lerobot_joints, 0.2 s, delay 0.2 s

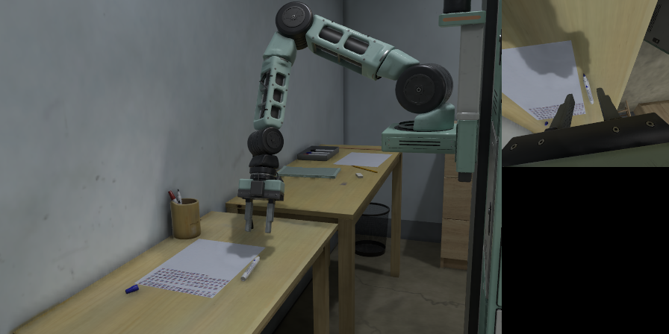R joints 7 58 32 121 -45 4 -41, 588 112 82, -5 41 -91, -99 -12 0, 42. Torso joints 740. Camera 110 1148 498, 42 -88 -22, -91 -42 -5
{"j1.pos": 7.0, "j2.pos": 58.3, "j3.pos": 32.4, "j4.pos": 121.2, "j5.pos": -45.0, "j6.pos": 4.0, "j7.pos": -41.0, "grip.pos": 38, "t1.pos": 739.9}

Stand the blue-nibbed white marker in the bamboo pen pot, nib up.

{"j1.pos": 7.0, "j2.pos": 59.1, "j3.pos": 32.5, "j4.pos": 120.9, "j5.pos": -45.1, "j6.pos": 3.8, "j7.pos": -41.0, "grip.pos": 38, "t1.pos": 739.9}
